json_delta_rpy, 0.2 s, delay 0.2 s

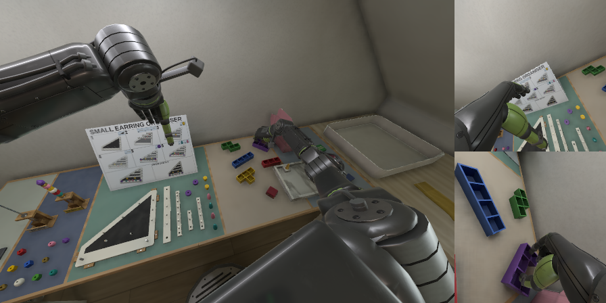R 580 -544 803, 15 -30 -94, 88 48 -1, 30, tips 15 16 124, 15 78 125, 6 43 75, -10 40 66, -22 39 60. L 477 -53 1159, 0 0 -100, -100 0 0, 96, tips 15 12 123, 21 -106 124, 4 -106 125, -13 -107 122, -28 -104 102. Base. Camera 95 -42 1421, 61 -33 -72, -48 -88 0

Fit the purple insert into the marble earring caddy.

{"right": {"position": {"x": 0.0, "y": 0.1, "z": -9.2}, "rotation": {"roll": -0.1, "pitch": -0.1, "yaw": 0.0}, "grip": 0.30}}
